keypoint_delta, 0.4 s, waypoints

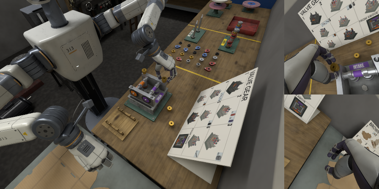R -170 520 112, 0 100 0, 83 0 -56, 24, tips 15 27 124, 23 66 126, 7 67 125, -9 40 66, -21 39 59. L 80 491 461, 0 100 -1, -95 0 31, 28, tips 15 -26 125, 24 -68 126, 7 -69 126, -9 -40 65, -22 -39 59. Camera 657, -5 80 60, 100 6 0

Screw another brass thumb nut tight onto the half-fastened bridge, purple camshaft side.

R500500500497500502504500497t500500500i500500500m500500500l500500499 L499500498506500461495501542t500500500i500501500m500499500r500500500l500500500
